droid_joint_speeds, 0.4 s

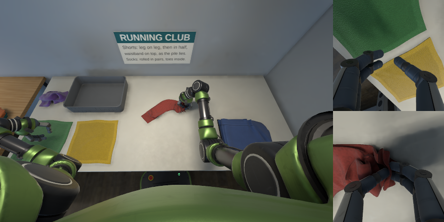R joints 4 13 88 38 -93 104, 559 -189 816, -1 -3 -100, -23 -97 3, 0, tips 0 -7 141, 12 9 144, -12 9 144. L joints 59 27 85 44 -115 95, 407 636 928, 0 0 -100, 72 -69 0, 20, tips 0 19 145, 12 -18 147, -12 -18 147. Torso joints 631. Base. Camera 98 -5 1619, 48 -6 -87, -11 -99 0

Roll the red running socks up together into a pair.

[-0.01, 0.00, 0.00, 0.00, 0.01, 0.00, 1.00, 0.000, 0.000, 0.000, 0.000, -0.005, -0.004, 0.000, 0.000, 0.000, 0.00, 0.00, 0.00, 0.00, 0.00, 0.00, 0.84, 0.000, 0.000, 0.000, 0.000, 0.000, 0.000, 0.000, 0.000, 0.000, 0.000, 0.000, 0.000, 0.000]
